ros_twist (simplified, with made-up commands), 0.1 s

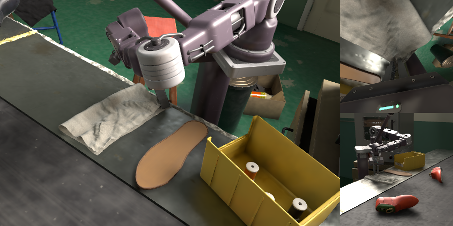R 57 -180 798, 3 38 -93, -100 8 0, 13. Camera 756 -446 1380, -71 29 -64, 29 95 11

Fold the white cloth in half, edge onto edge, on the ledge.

twist: {linear: {x: 0.000, y: 0.001, z: -0.003}, angular: {x: 0.00, y: 0.00, z: 0.00}}
gripper: {position: 0.013}
